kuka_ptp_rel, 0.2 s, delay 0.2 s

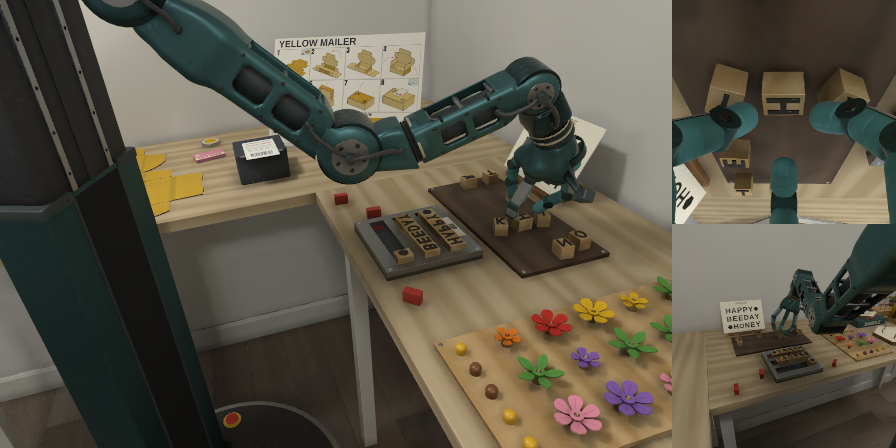R joints -13 39 72 9 -78 -156, 593 196 906, -19 36 -91, -98 1 21, 38, tips 0 -28 152, 24 14 153, -23 14 153. Torso joints 678. Base. Camera 434 -594 1317, -19 85 -49, 98 17 -9

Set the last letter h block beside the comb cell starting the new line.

PTP_REL {A1 -0.09, A2 -0.02, A3 -0.92, A4 -0.02, A5 0.93, A6 -0.06}
GRIP(34.5)
SET_thumb({thumb_x 0.0, thumb_y 2.5, thumb_z -0.2})
SET_index({index_x -3.4, index_y -1.7, index_z -0.1})
SET_middle({middle_x 3.3, middle_y -2.0, middle_z -0.1})
